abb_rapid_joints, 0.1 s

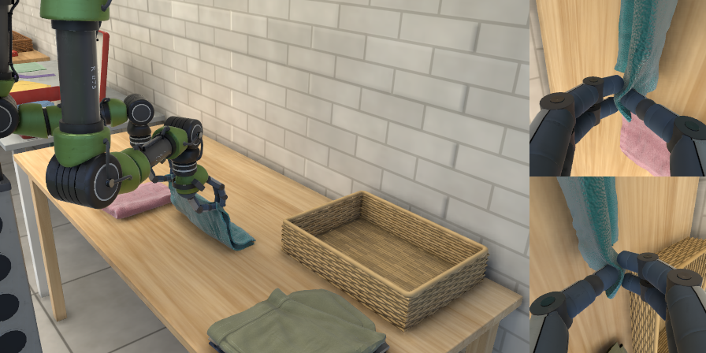R joints -28 -13 106 0 -93 29, 429 -82 149, 64 -1 -77, 77 -1 64, 0, tips 0 -7 144, 12 8 147, -12 10 147. L joints -14 -17 109 0 -92 13, 433 156 148, 64 -1 -77, -77 1 -64, 0, tips 0 11 144, 12 -3 146, -12 -5 147. Torso joints 820. Base. Camera -262 -1109 777, 59 70 -41, 77 -63 2
T_ROB_R: MoveAbsJ [-28.5,-13.3,105.9,-0.2,-92.6,29.0], vmax, fine, tool0;
T_ROB_R: g_MoveTo 0.0;
T_ROB_R: Set_thumb [0.0,-7.0,143.8];
T_ROB_R: Set_index [11.5,8.1,147.1];
T_ROB_R: Set_middle [-11.5,9.6,146.8];
T_ROB_L: MoveAbsJ [-13.8,-16.9,108.8,-0.1,-91.8,13.1], vmax, fine, tool0;
T_ROB_L: g_MoveTo 0.0;
T_ROB_L: Set_thumb [0.0,10.7,144.1];
T_ROB_L: Set_index [11.5,-3.3,146.5];
T_ROB_L: Set_middle [-11.5,-4.8,146.5];
Set_torso [819.8];
Set_base [0.0,0.0,0.0];

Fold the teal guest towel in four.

T_ROB_R: MoveAbsJ [-31.3,-16.0,105.0,-0.7,-88.7,32.3], vmax, fine, tool0;
T_ROB_R: Set_thumb [0.0,17.0,129.7];
T_ROB_R: Set_index [11.5,-13.9,135.4];
T_ROB_R: Set_middle [-11.5,-11.9,135.9];
T_ROB_L: MoveAbsJ [-15.0,-20.2,108.2,-0.1,-87.4,14.2], vmax, fine, tool0;
T_ROB_L: Set_thumb [0.0,-14.7,129.6];
T_ROB_L: Set_index [11.5,17.6,134.6];
T_ROB_L: Set_middle [-11.5,16.3,134.8];
